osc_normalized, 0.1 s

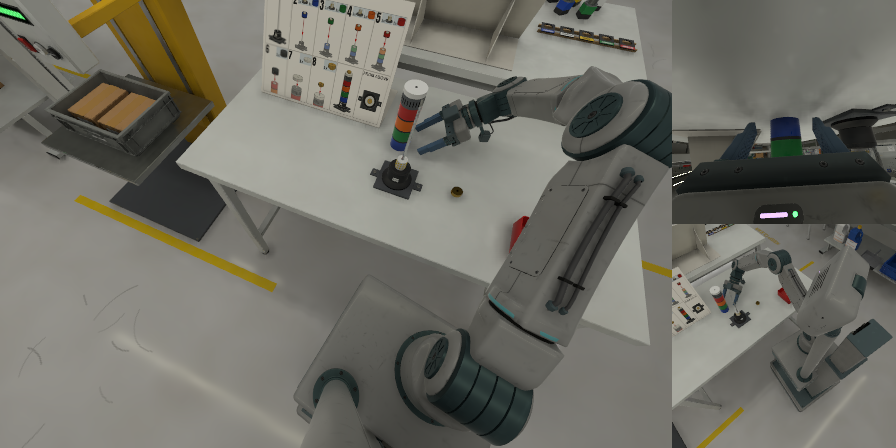R 583 284 807, -37 67 -64, -87 -49 0, 80. Base. Head 33 63. Camera -23 184 1364, 38 25 -89, 54 -84 0

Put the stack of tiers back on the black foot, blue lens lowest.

[-0.041, 0.069, -0.010, 0.000, 0.000, 0.000, -0.45, 0.000, 0.000, 0.000, 0.000, 0.000]
